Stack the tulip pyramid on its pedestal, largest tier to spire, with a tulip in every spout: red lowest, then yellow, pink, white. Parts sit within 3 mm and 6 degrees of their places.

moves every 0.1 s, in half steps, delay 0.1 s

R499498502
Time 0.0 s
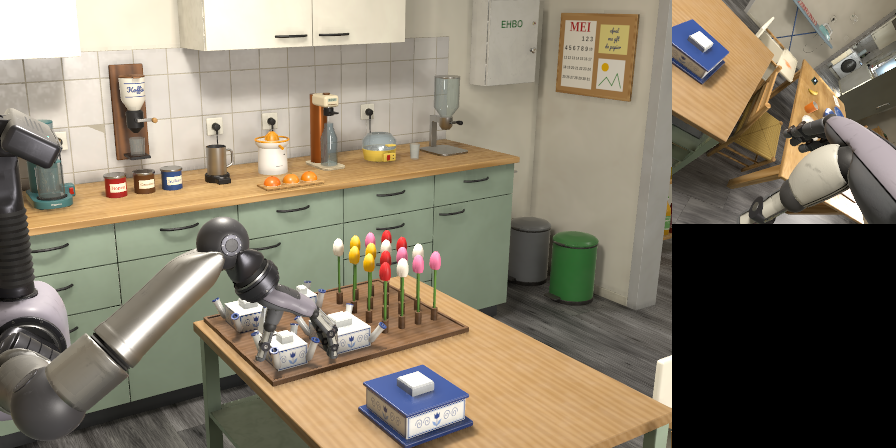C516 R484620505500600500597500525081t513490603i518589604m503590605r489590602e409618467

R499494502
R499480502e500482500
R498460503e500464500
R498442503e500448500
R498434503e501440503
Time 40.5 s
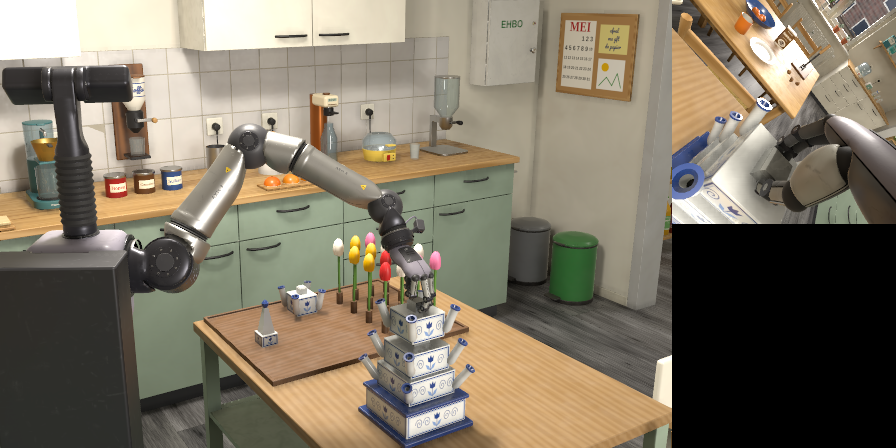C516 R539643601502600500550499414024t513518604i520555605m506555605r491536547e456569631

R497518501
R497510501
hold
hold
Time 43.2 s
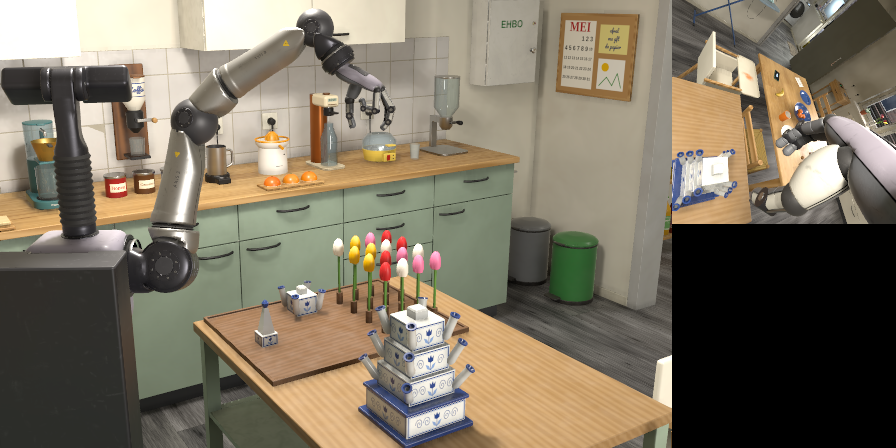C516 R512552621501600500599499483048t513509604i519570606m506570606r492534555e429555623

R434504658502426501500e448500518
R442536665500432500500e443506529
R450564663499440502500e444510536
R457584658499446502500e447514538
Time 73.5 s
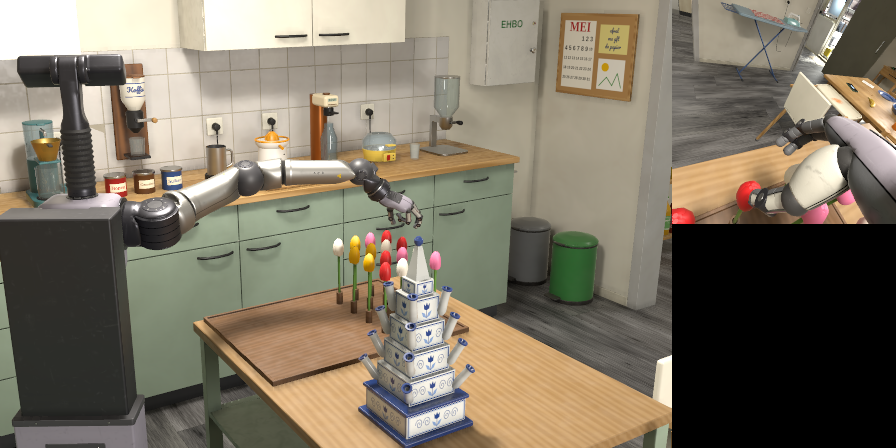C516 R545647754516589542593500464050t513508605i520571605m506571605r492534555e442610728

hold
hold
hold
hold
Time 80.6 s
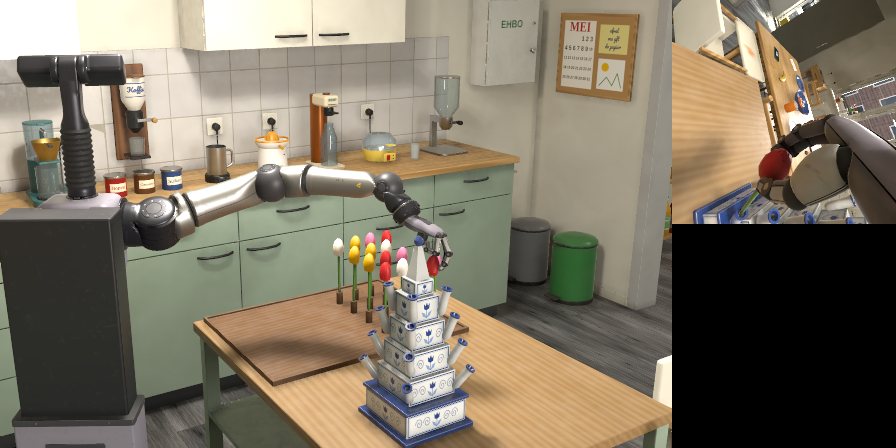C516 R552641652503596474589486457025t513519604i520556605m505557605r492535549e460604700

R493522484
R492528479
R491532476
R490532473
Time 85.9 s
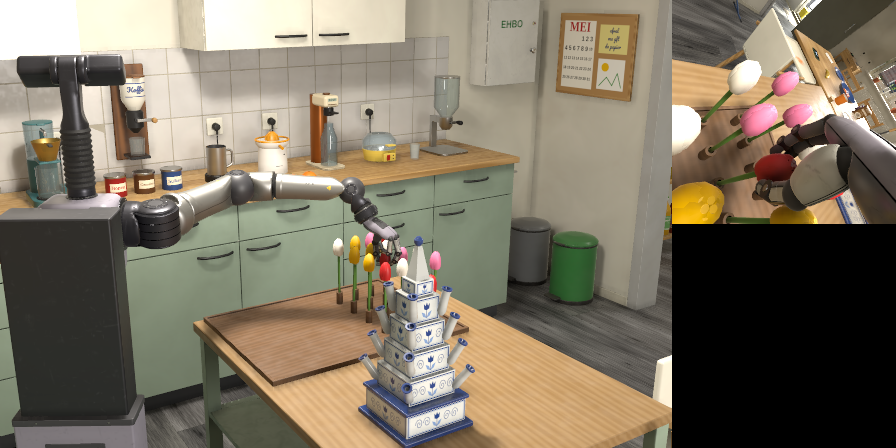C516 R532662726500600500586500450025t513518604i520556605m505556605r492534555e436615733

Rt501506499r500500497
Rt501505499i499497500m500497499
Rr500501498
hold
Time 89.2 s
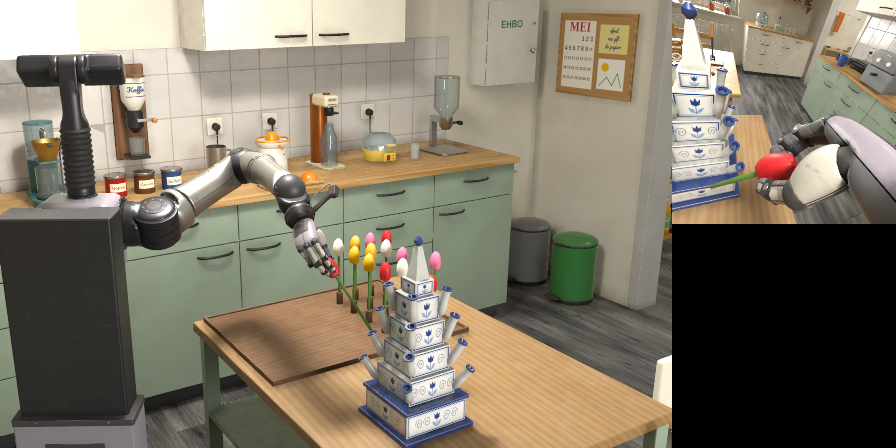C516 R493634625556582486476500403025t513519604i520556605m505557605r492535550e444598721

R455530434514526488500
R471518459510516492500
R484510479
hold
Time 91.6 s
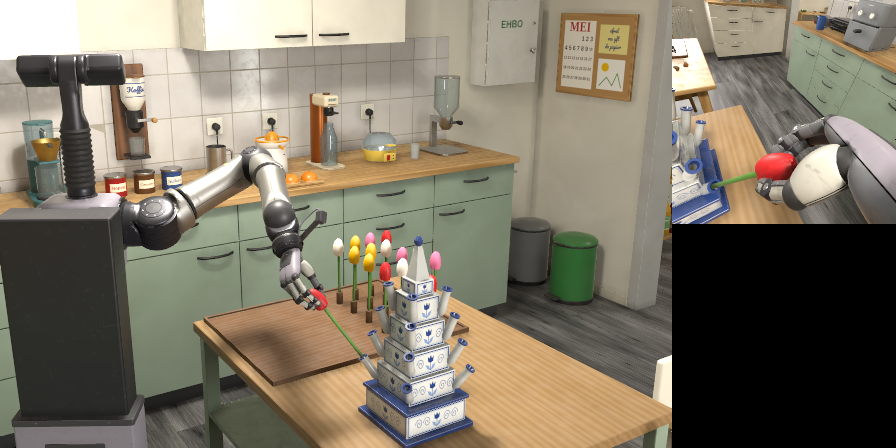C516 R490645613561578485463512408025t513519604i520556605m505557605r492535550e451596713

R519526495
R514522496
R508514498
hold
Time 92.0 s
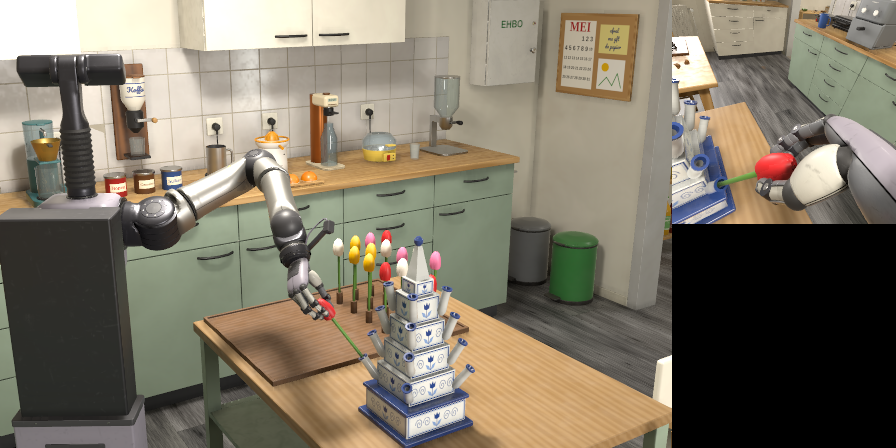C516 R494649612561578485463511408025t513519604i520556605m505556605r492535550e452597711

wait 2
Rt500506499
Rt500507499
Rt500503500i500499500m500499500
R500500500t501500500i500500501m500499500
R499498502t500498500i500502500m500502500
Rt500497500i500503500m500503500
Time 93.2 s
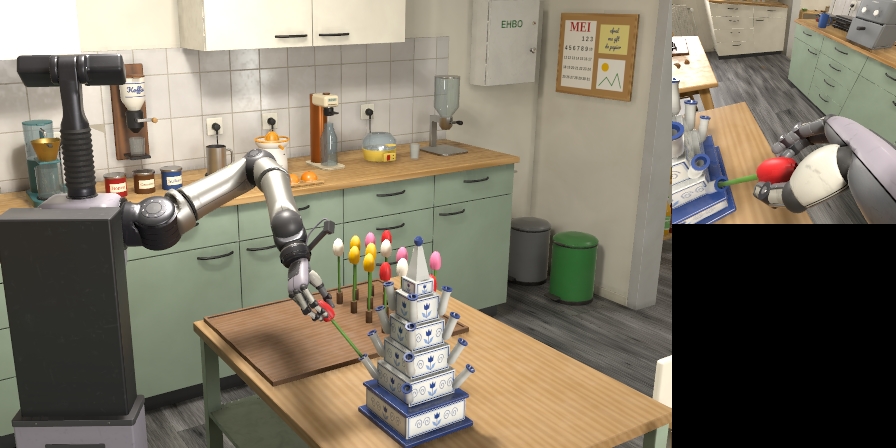C516 R492647613561578485463512408038t513513605i520563605m505564605r492534551e451596712

R483448544491488504500r500500504
R508446584482474508500e439508575
R531446621475464511500
R545450643471456513500r500500501
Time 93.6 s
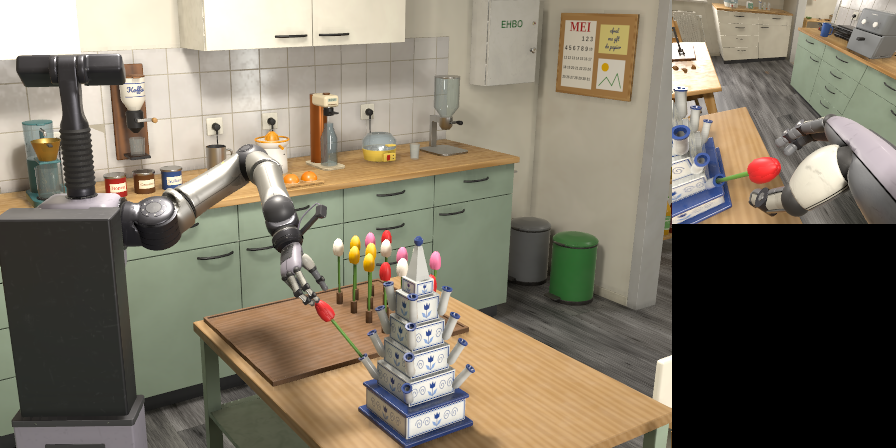C516 R491639621560578486471505404050t513508605i520570605m506570605r492534555e442596722

R552456652471450513500
R555462654474446512500e410528570
R557466655477444512500
R557472655481442512500
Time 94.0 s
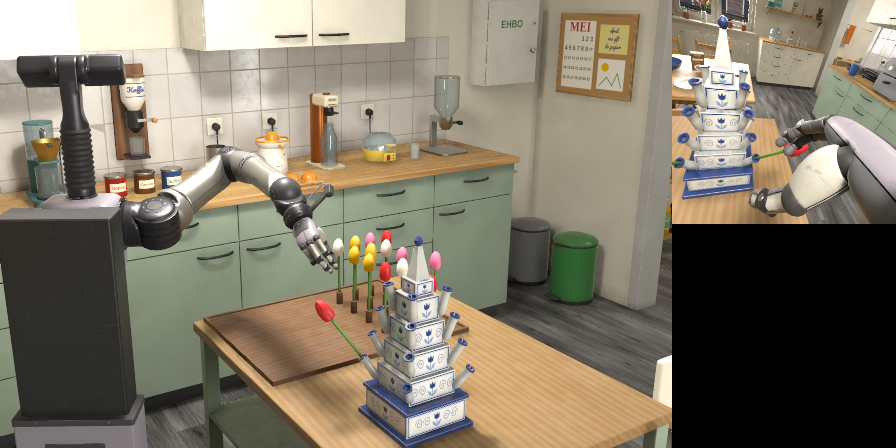C516 R498633643558580489494490401050t513508605i520570605m506570605r492534555e431600733

R556478656486440512500
R556482656488438512500e443484517
R556486656493438512500e455478508
R555490658497440512500e466476503
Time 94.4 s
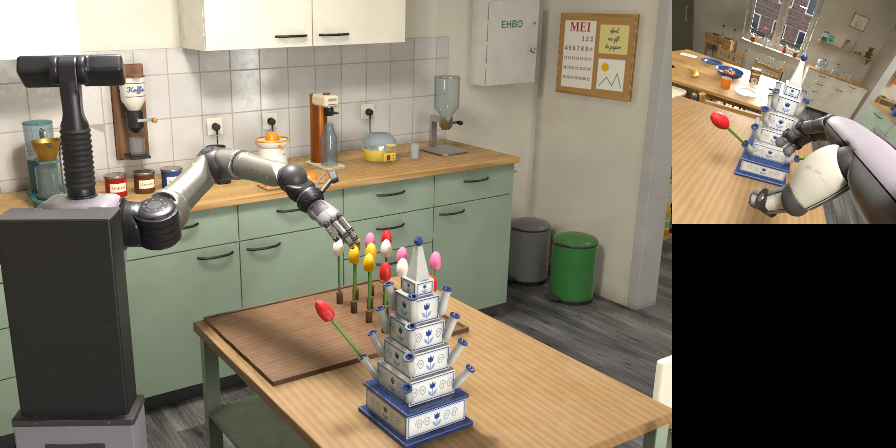C516 R509629672554584501532481407050t513508605i520570605m506570605r492534556e417600739

R555496658500442512500e480472495
R552500659506444510500e492470490
R551506658508446510500e502474489
R549512657510448511500e514478488
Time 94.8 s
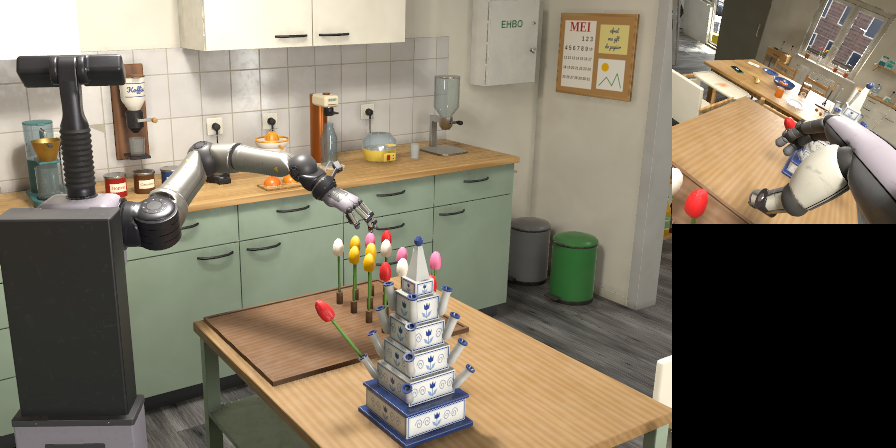C516 R518629698545588517561484423050t513508605i520570605m506570605r492534556e415596738

R549518657513452510500e524488486
R547524656514456511500e533498487
R544532657514462511500
R543538656515466509500
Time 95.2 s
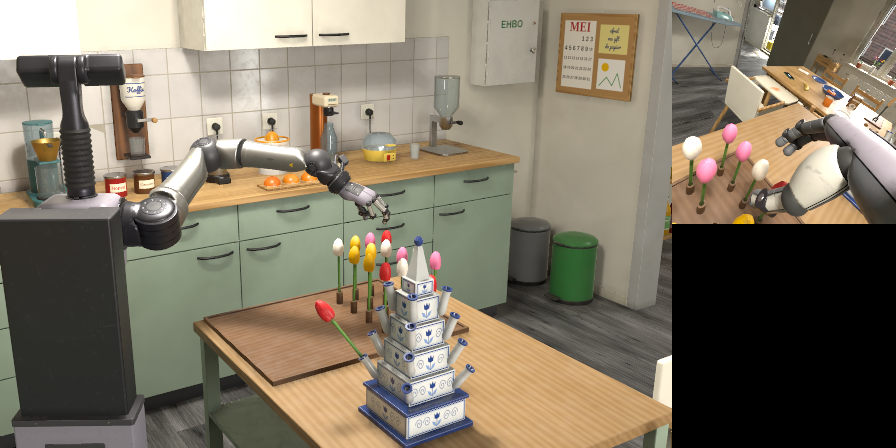C516 R525632721534589532579491439050t513508605i520570605m506570605r492534556e417594737

R538546655514474508500
R536552651510482506500e549560499
R531558644507490504500e548578501
R527562630504494500500e550584497
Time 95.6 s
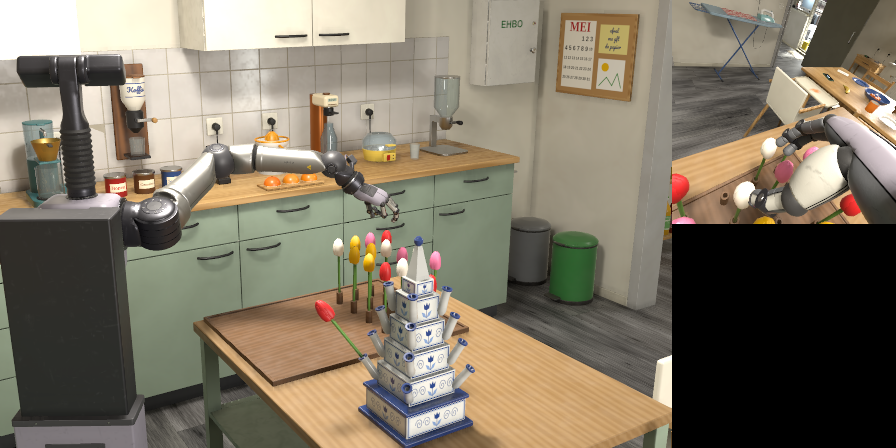C516 R532640750523588543588500453050t513508605i520570605m506570605r492534556e427603736

R520562607503498499500
R514556578
R508544549
R504528525
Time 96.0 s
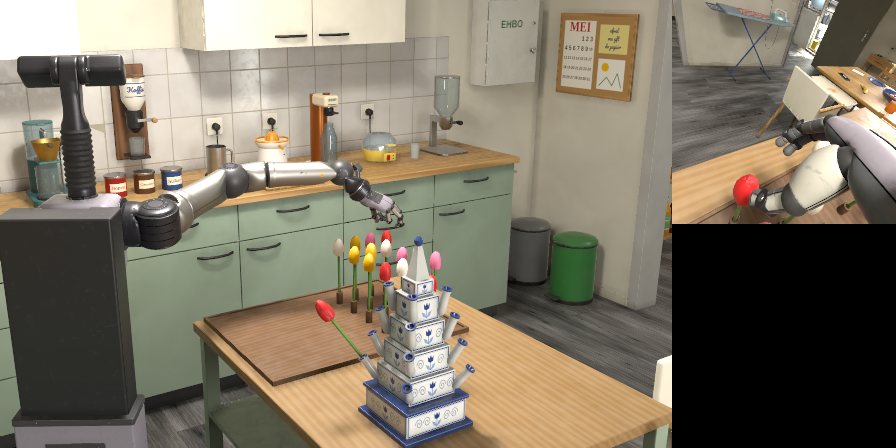C516 R536650768522587544589501454050t513508605i520570605m506570605r492534556e433614735

R500516512
hold
hold
hold
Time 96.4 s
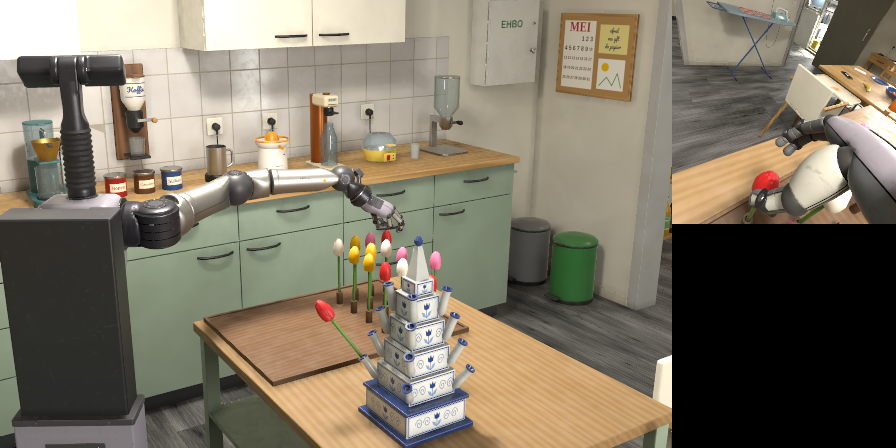C516 R536653770522587544589501454050t513508605i520570605m506570605r492534556e434616734

hold
hold
hold
R499496495
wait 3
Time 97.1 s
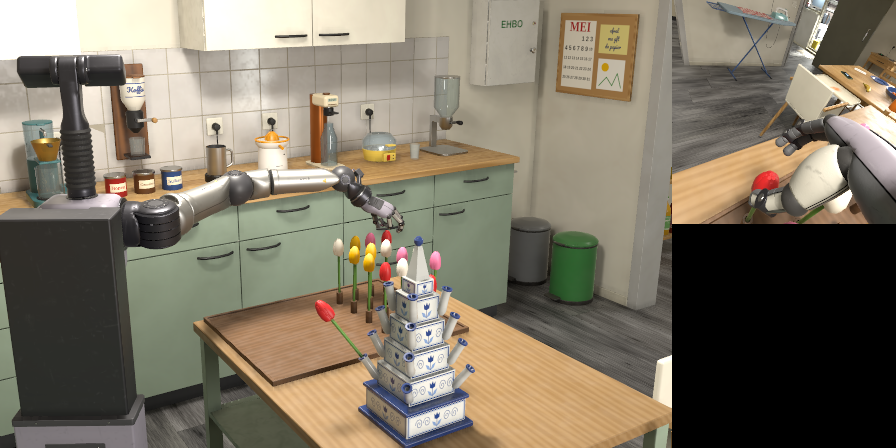C516 R536653770522587544589501454050t513508605i520570605m506570605r492534556e434615734

R497498498
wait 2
R494514499t500505500i500495500m500495500
R493530500
R490540501t500505500i500495500m500495500
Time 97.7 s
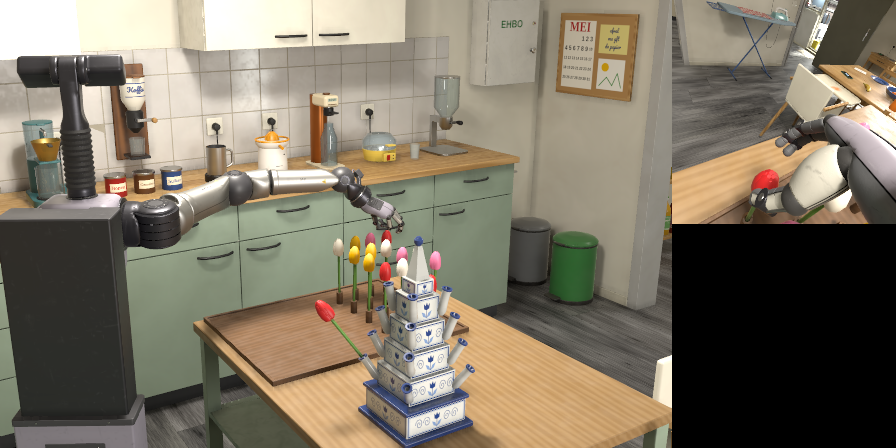C516 R536655770522587544589501454044t513511605i520567605m505567605r492534556e433616735

R493540500t500504500i500495500m500495500
R494532499t500504500i500495500m500495500
R496524500t500504500i500494500m500495500
R497516498t500504500i500494500m500495500
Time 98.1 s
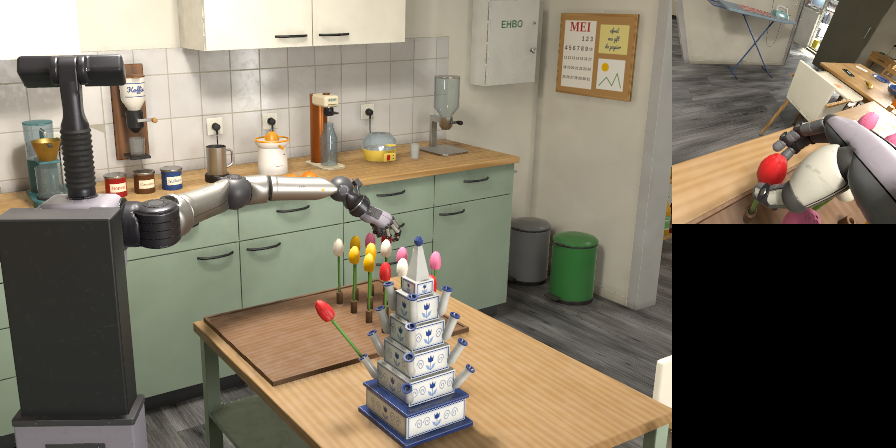C516 R535660770522587544589501454035t513514605i520562606m505562605r492534556e433618735

Rt500504500i500494500m500495500
Rt500504500i500494500m500495500
Rt500505500i500494500m500495500
Rt500501500i500499500m500499500
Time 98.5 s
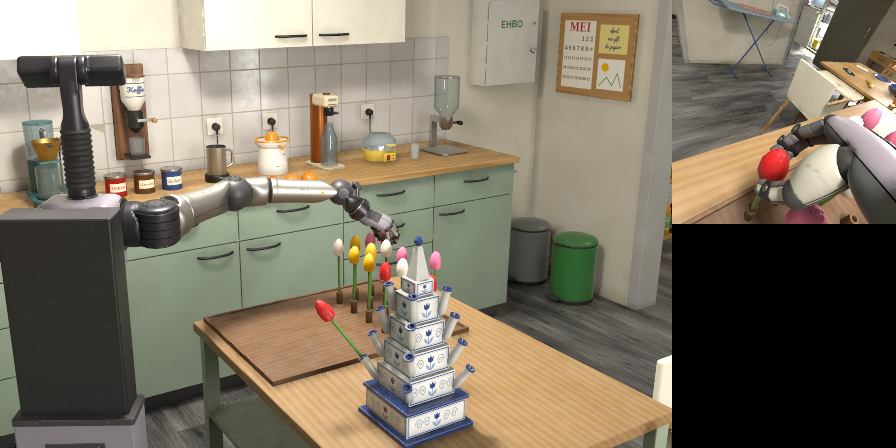C516 R535662770522587544589501454026t513517605i520556606m505557606r492534556e433619735

Rt500506499i499498499m500498499r500500499
Rt500507499i499498499r500500497
Rt500509498i499495499m500496499
hold
Rr500500498
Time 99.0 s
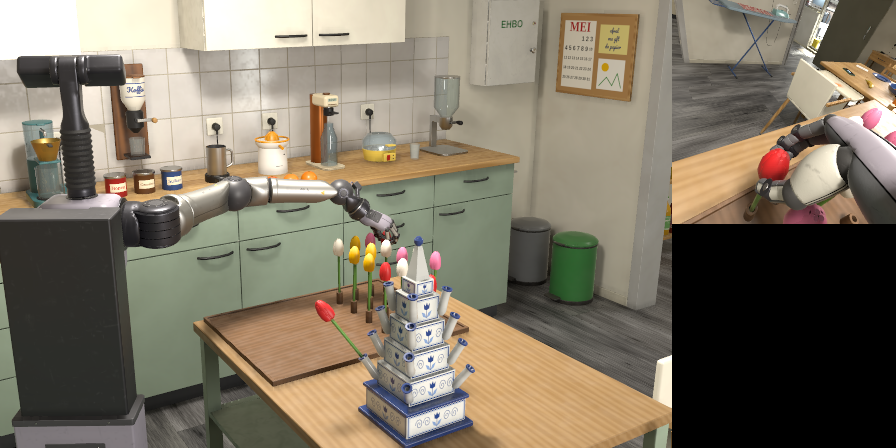C516 R535662770522587544589501454025t513519605i520555606m506556606r492534553e433619735

R498486499r500500498
R497466498
R497434498e498474499
R496404495r500501498e498460496
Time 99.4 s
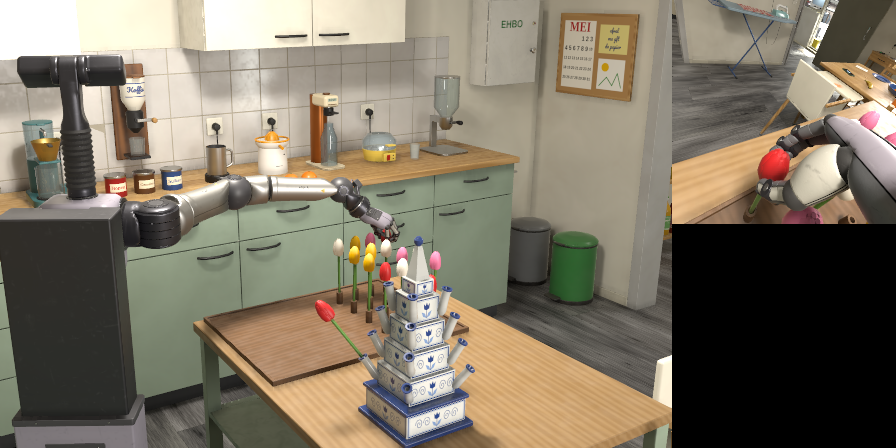C516 R535658770522587544589501454024t512518604i520555606m506556606r492534551e433617735

R496376491503504499500e501450494
R498356480505510499500
R501346463507518500500
R503346444510524499500
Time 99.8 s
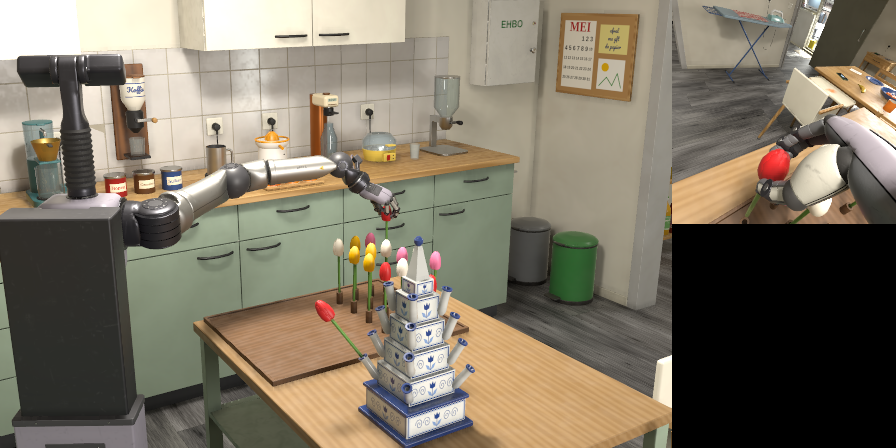C516 R535636768524586545587501450024t512518604i520555606m506556606r492535549e432608734

R504356419513528498500
R507372395514532499500
R504394375516534500500t502507499e495446481
R500416358518538501500e493454484
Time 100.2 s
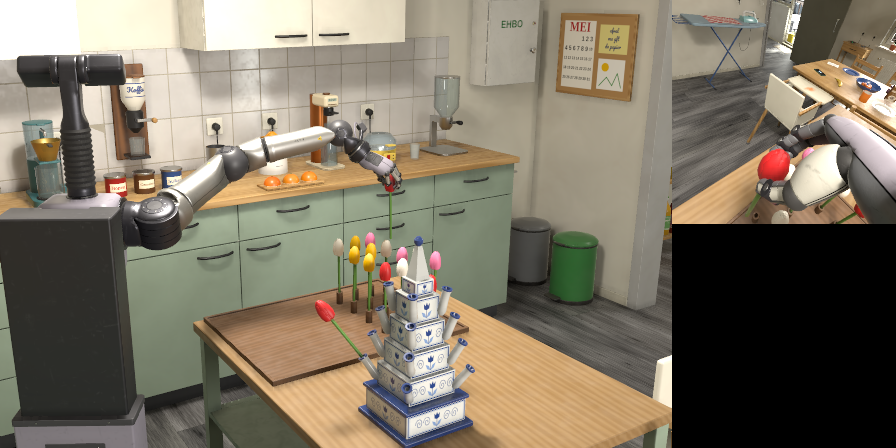C516 R537615753532582547577505437024t512518604i520555606m506556606r492535549e432596731

R496440346520540502500e489462487
R491460339519544504500e489466487
R484478335518546506500e494470487
R477494335519548507500e498476487
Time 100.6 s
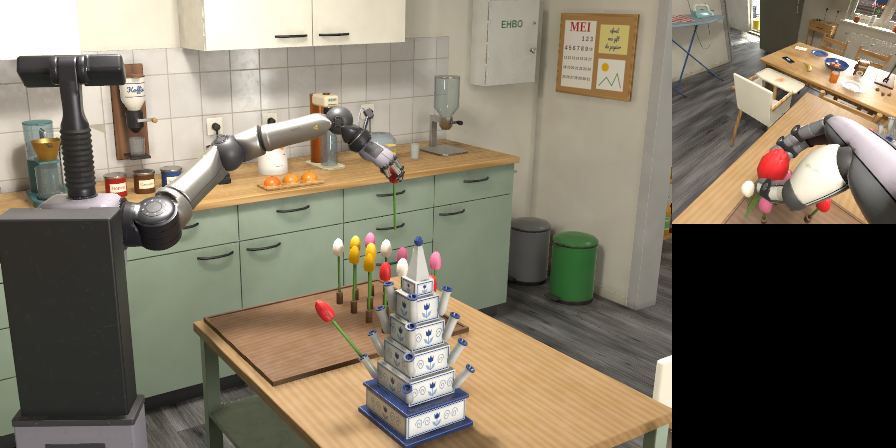C516 R537607727542578547560515421025t513518605i520555606m506556606r492535549e430590729

R472504344518546508500e500482488
R469512361518544508500e504486489
R469514384517538507500e506490490
R472514409512530507500
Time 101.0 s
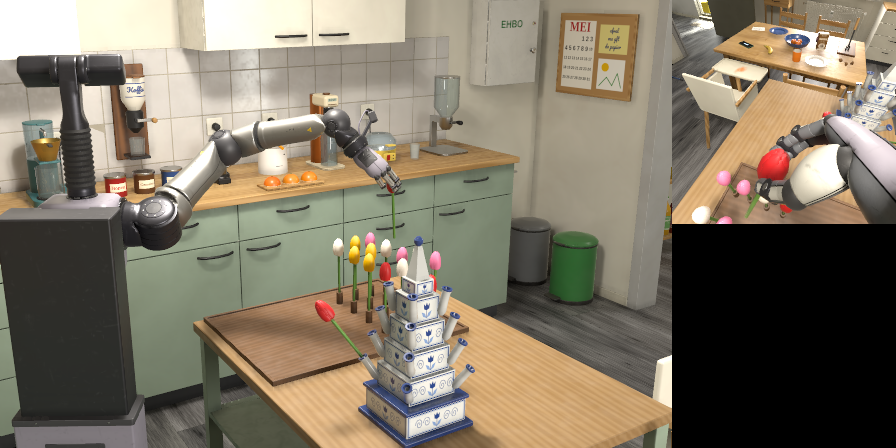C516 R533608706549575544541525412025t513518605i520555606m506556606r492535549e430588727

R480512439509520505500
R488506465505512503500
hold
hold
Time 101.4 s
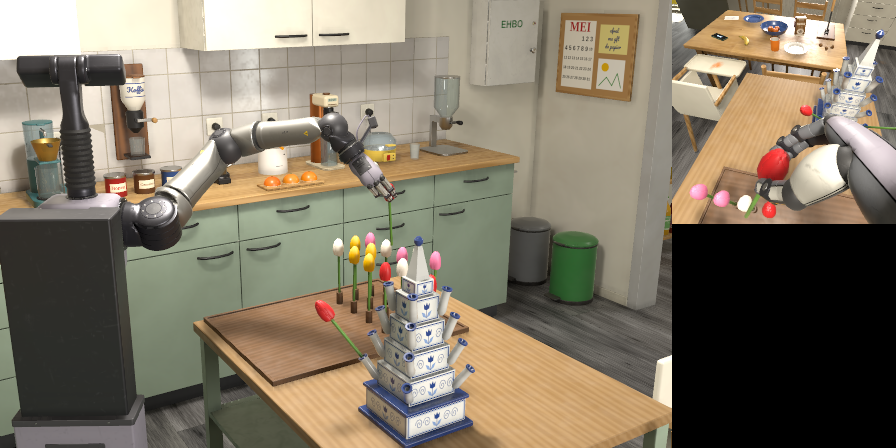C516 R531610696552574542530530409025t513518605i520555606m506556606r492535549e431586726

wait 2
Rt500507499
R497498501
hold
R496500502
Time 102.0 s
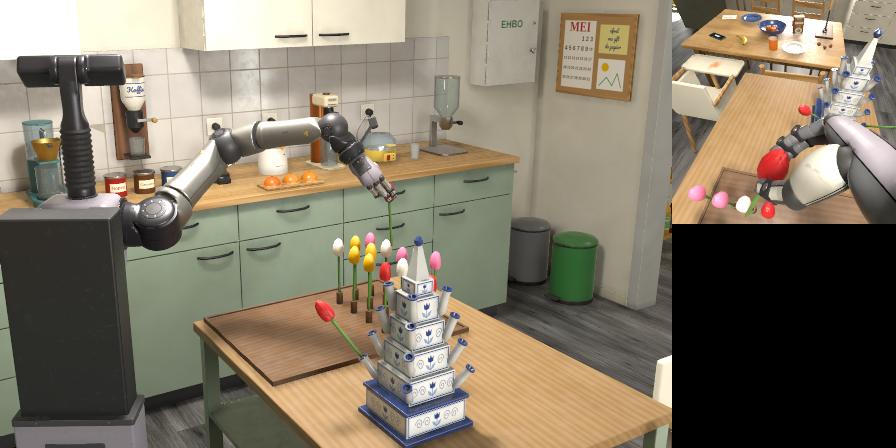C516 R531610696552575542529530409025t513518605i520555606m506556606r492535549e431587726

hold
hold
hold
R498498499
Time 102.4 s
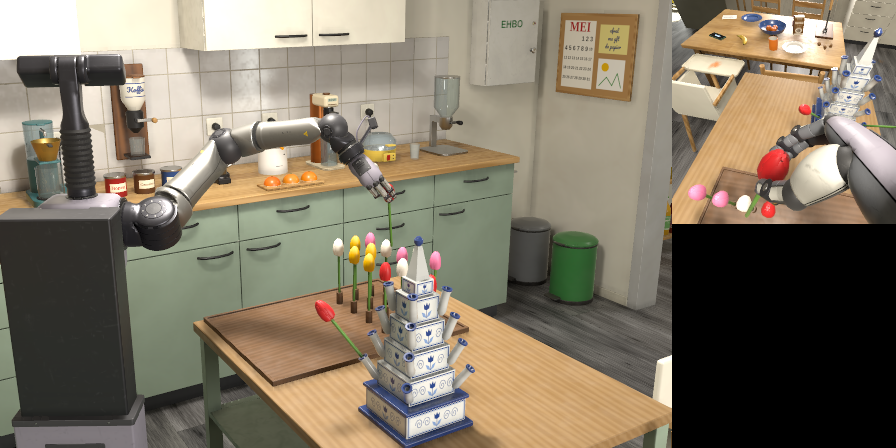C516 R530610696552575542529530409025t513518605i520555606m506556606r492535549e431587726

hold
B498499500
B492496500
B484491500
B476486500
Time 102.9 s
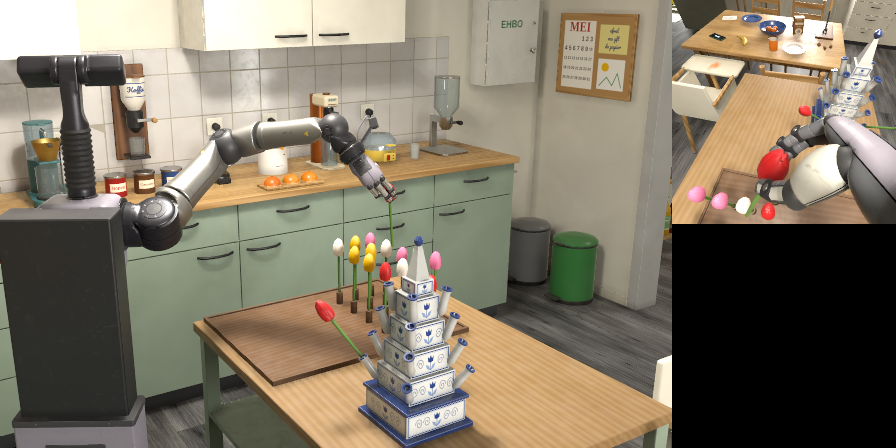C516 R532610694552575541529530409025t513518605i520555606m506556606r492535549e433587722

B468482501
B461479501
R498496496500500500500 B455475500
B450472500
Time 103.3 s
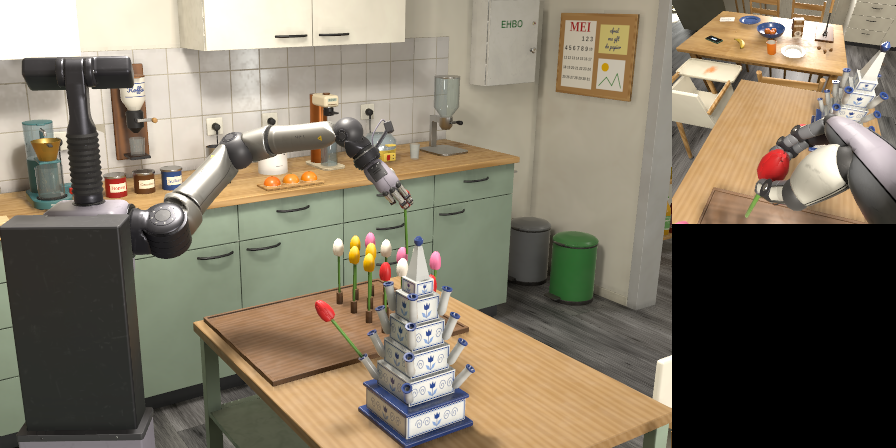C516 R541610677552575542529530409025t513518605i520555606m506556606r492535549e442587706

B445470501
B442468501
B441467501
R497498498 B441467500
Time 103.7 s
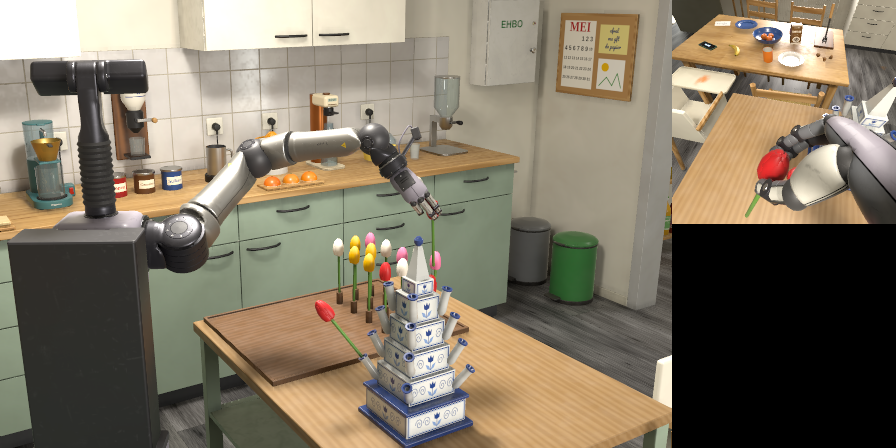C516 R556610652552575542529530409025t513518605i520555606m506556606r492535549e456587682

B441468500
B442469501
B446470501
B450472500
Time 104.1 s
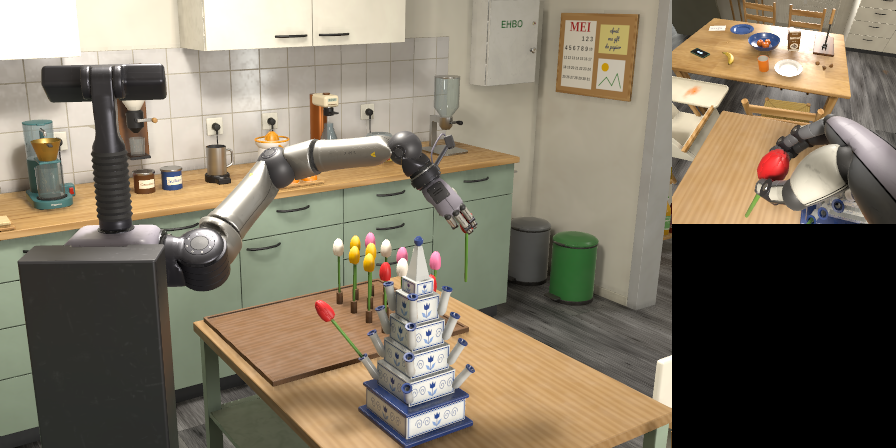C516 R570610627552575542530530409025t513518605i520555606m506556606r492535549e470587657

B455475500
B461478501
B469482501
B476487500
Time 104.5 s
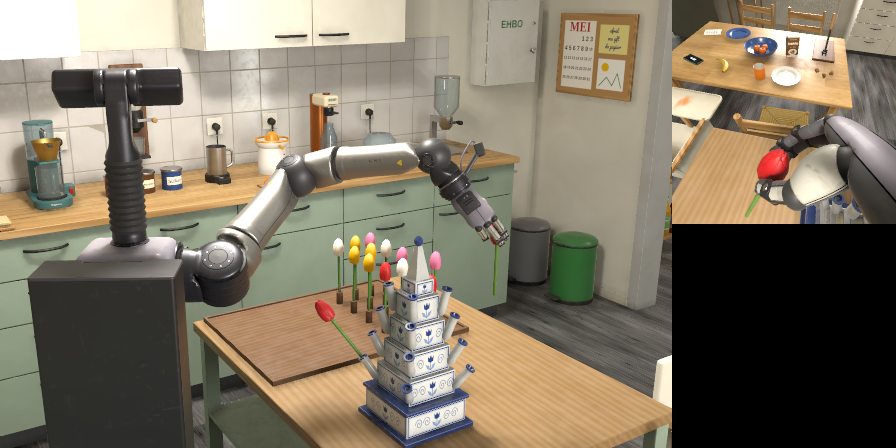C516 R580610610552575542530531410025t513518605i520555606m506556606r492535549e480587640

B484492500
B492496500
hold
hold
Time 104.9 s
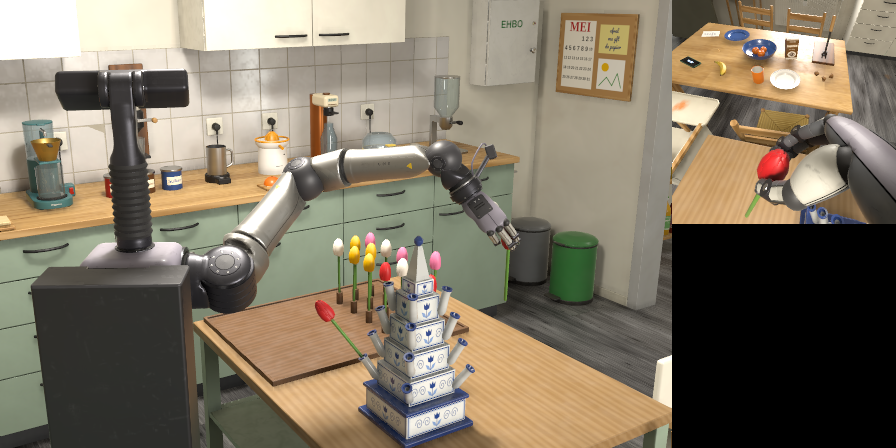C516 R582610606552575542530530409025t513518605i520555606m506556606r492535549e482587635

hold
hold
hold
hold
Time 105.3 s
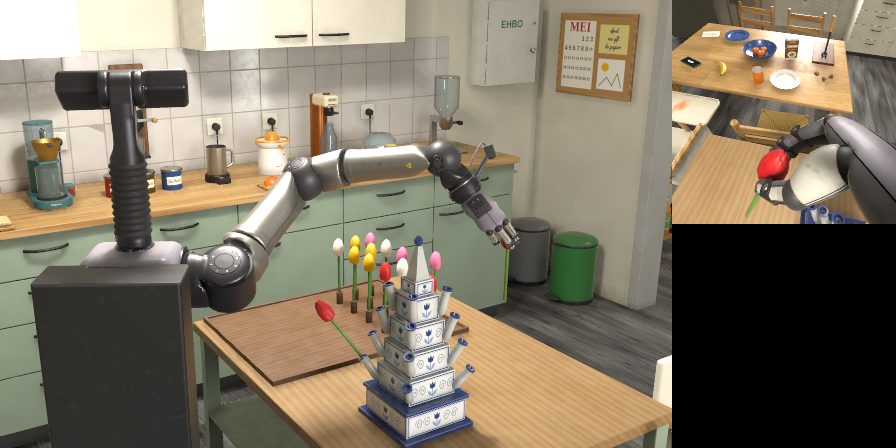C516 R582610606552575542530530409025t513518605i520555606m506556606r492535549e482587635

hold
R490504478503508502500
R482510452507516504500
R467520418511528509500
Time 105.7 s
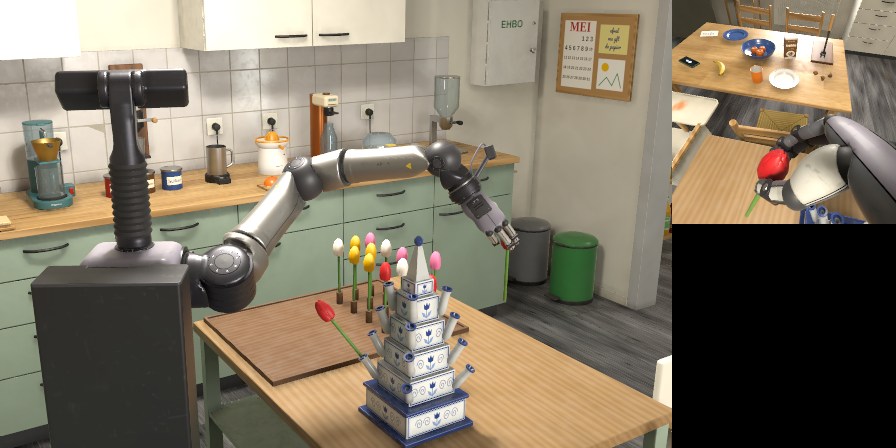C516 R581611603552575541526532409025t513518605i520555606m506556606r492535549e482586635

R454528394516538512500e516494484
R440538374520546517500e521494480
R426544366522552518500e526494476
R414552363524554521500e528492472
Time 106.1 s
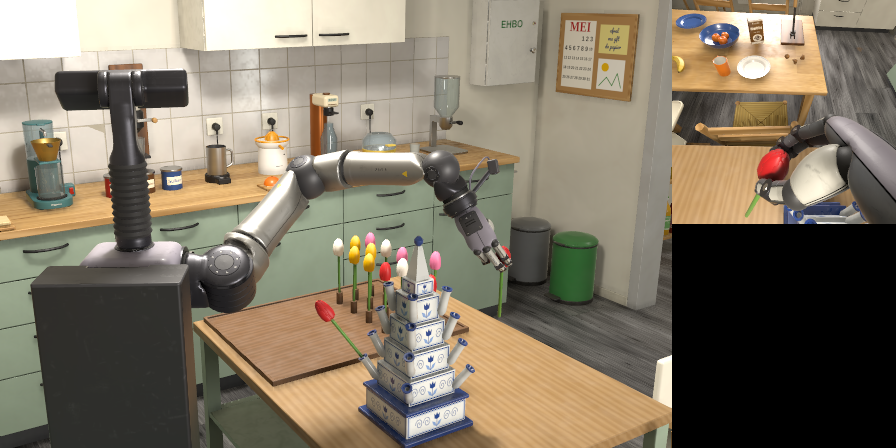C516 R573616584556575536502542409025t513518605i520555606m506556606r492535549e485585632

R402554367523554523500e530494469
R391554375524554526500
R383554384523554528500
R373554397523550528500
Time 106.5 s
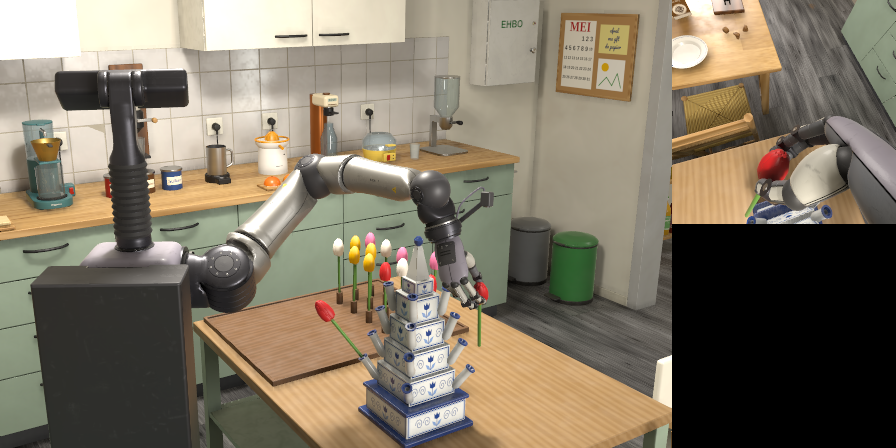C516 R557625563555578530469552421025t513518605i520555606m506556606r492535549e489583627

R368552408521548527500
R369548427518542525500e525500473
R376542443516538524500e523504477
R394534463514530520500e519506483
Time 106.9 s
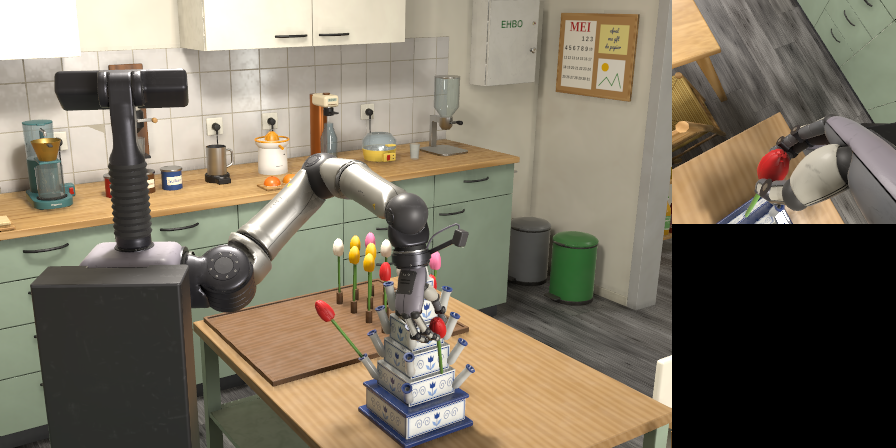C516 R536634549551582526444554438025t513518605i520555606m506556606r492535549e493582622

R415526475511524516500
R444516488507516511500
R469508493503510507500
hold
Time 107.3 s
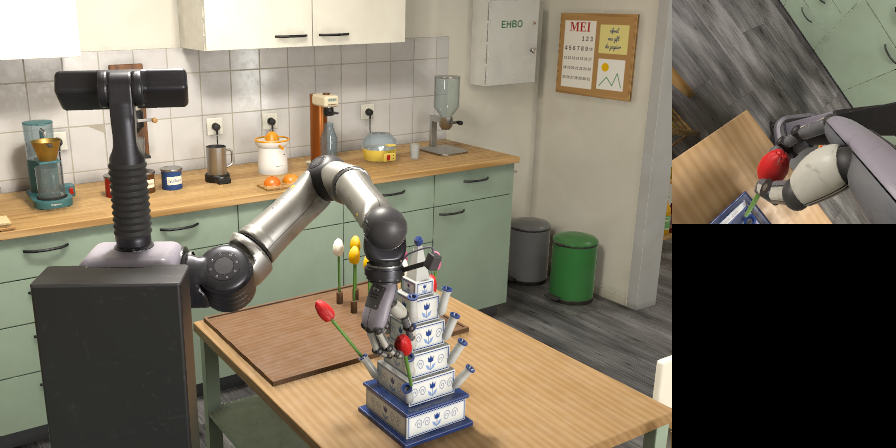C516 R525637546548584524433553448025t513518605i520555606m506556606r492535549e495583620

hold
R497500501
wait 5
R499498502
hold
hold
R497502510
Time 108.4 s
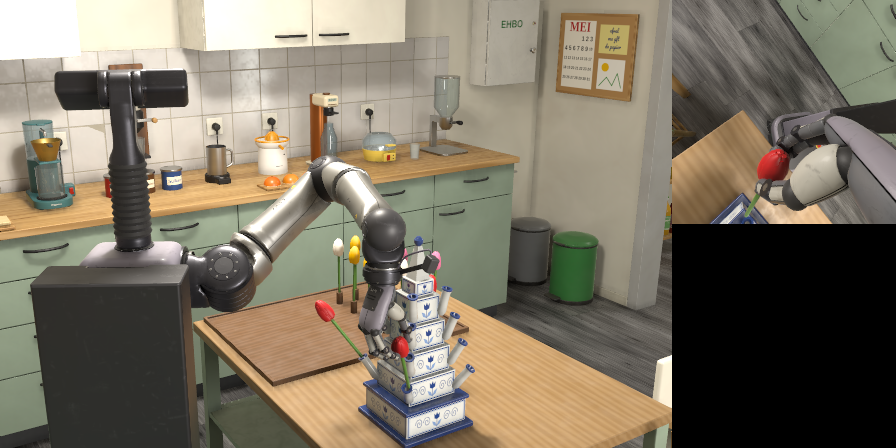C516 R525638546547585524433553448025t513518605i520555606m506556606r492535549e495583620

R494506518
R495510525
R495510527
R496516526
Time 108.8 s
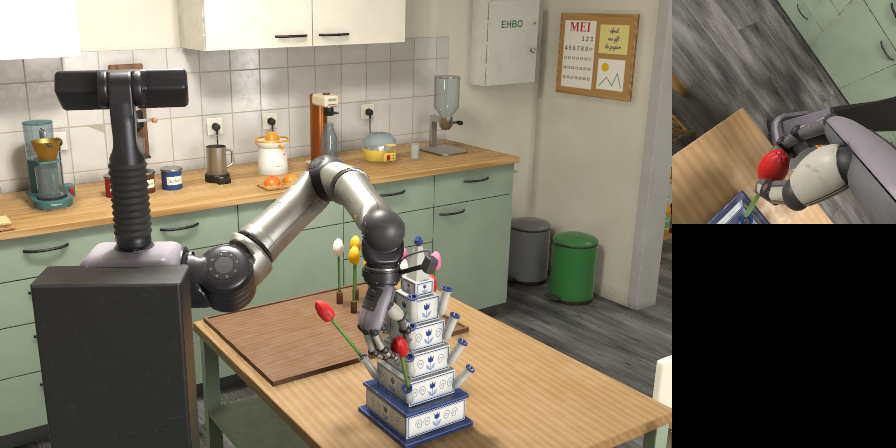C516 R524639548548585524433553448025t513518605i520555606m506556606r492535549e493584623

R500520523
R502528524
R504532525502500501500
R505534526
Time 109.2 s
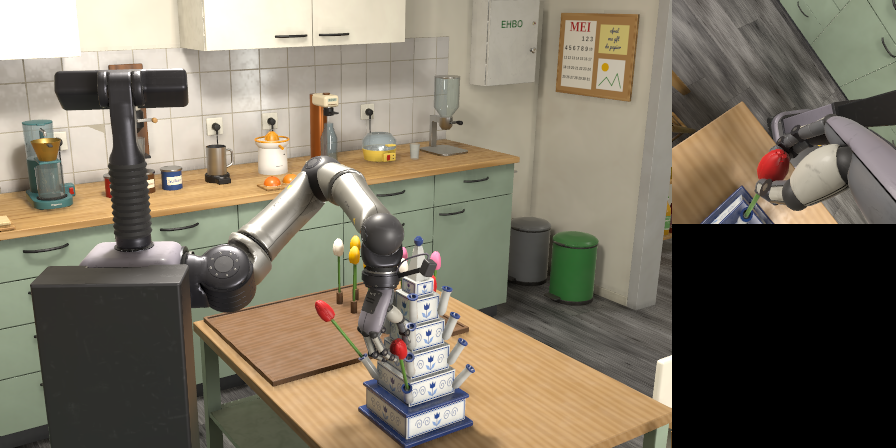C516 R525643552547585524432553448025t513518605i520555606m506556606r492535549e492585625

R505532526
R503528523
R500522519
R500514512
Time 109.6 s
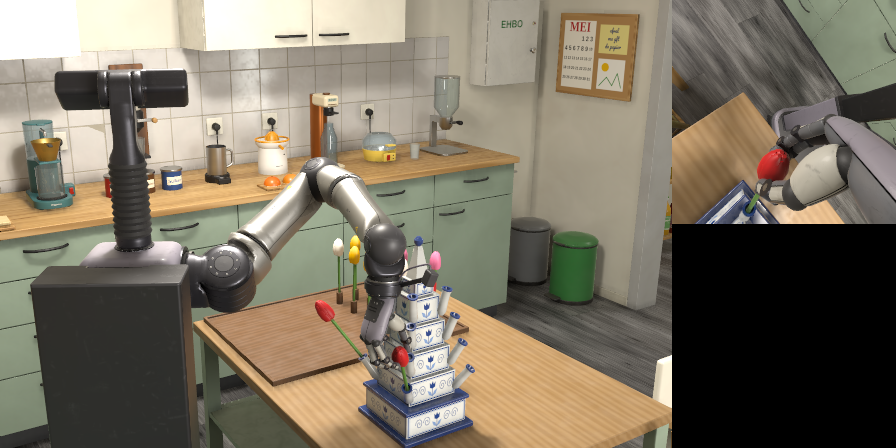C516 R526648556547585525432553448025t513518605i520555606m506556606r492535549e491585627

hold
hold
hold
R500500504
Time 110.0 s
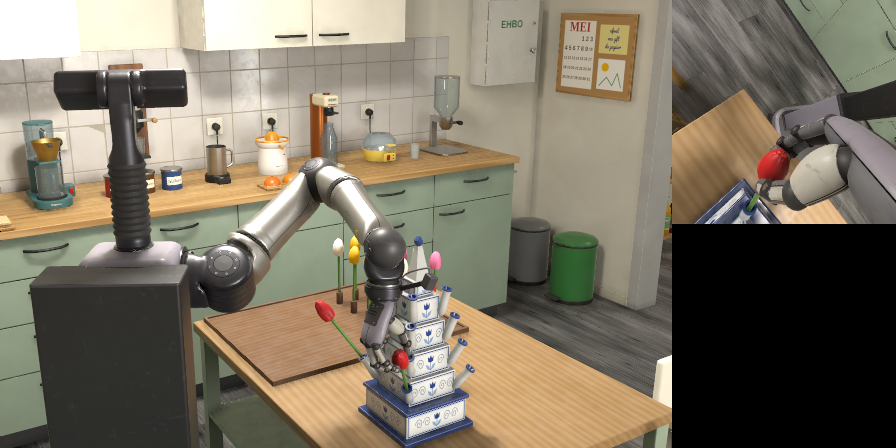C516 R526649557547585524432553448025t513518605i520555606m506556606r492535549e491586628

hold
Rt500504499i500498499m500498499
Rt499500500i500500501m500500501
R499498502t500498500i500502500m500502500
Rt500497500i500503500m500503500
R495488492t500496500i500504499m500504499
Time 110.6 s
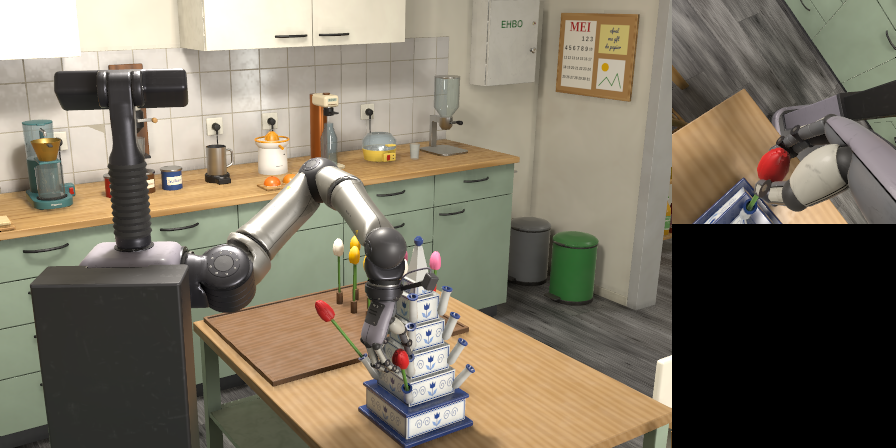C516 R526649557547585525432553448028t513516605i520556606m506557606r492535549e491586628

R492474482t500493500i500511500m500509500r500500502
R489458472t500491500i500514500m500513500r500499504
R487448471t500494500i500511500m500510500r500499504
R481440496t500497500r500499504
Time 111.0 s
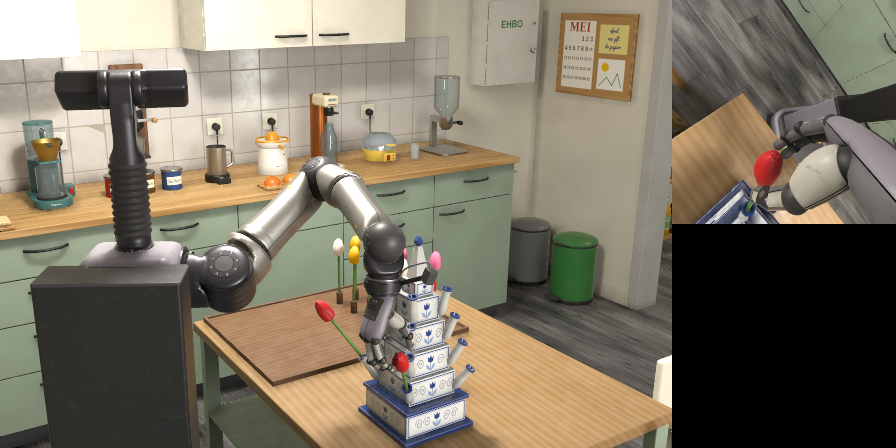C516 R525644554547585525432553448049t513508605i520569606m506569606r492534552e491584626

R477432540
R474428587498500499500r500500502e430514570
R475430625t500501500e408530589
R481438649496500500500
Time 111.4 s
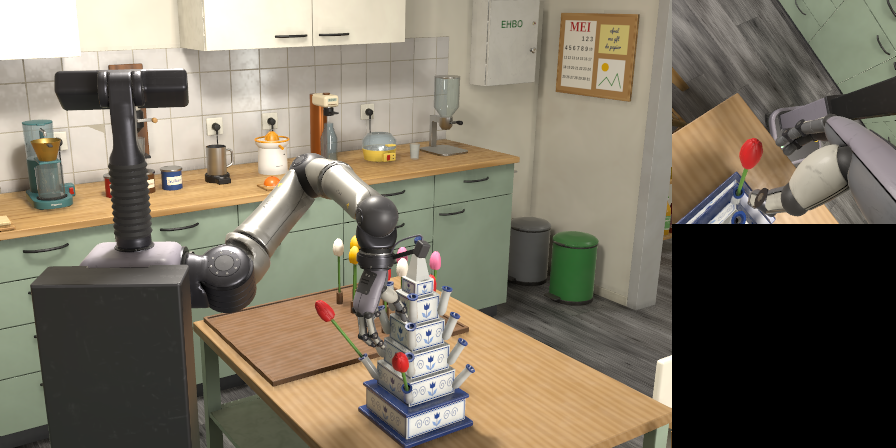C516 R522633564548584524433553448051t513507605i520571606m506571605r492534555e482585634

R487448662490500501500
R493456668486500501500
R497466673479500499500e382564562
R503474676475496499500e381542541
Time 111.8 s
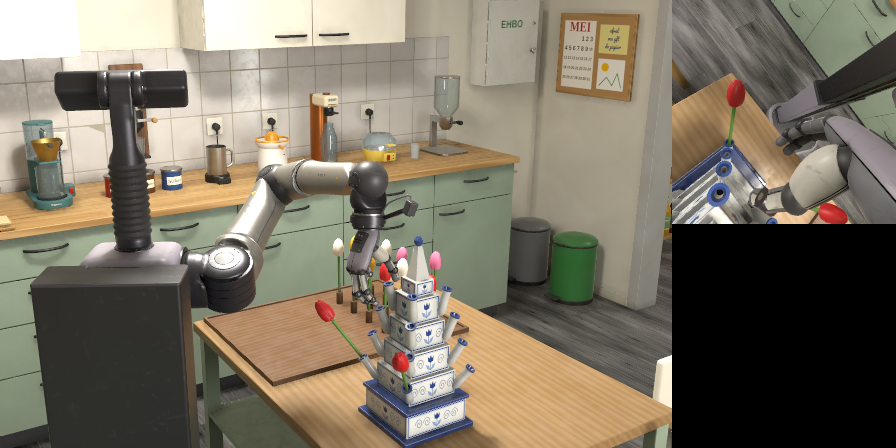C516 R521625590548586517433549445050t513508605i520571606m506571605r492534555e463595648

R507480676473492495500e393536527
R510486676470488492500
R513492675468482491500e430536512
R517500675468476488500e448536509
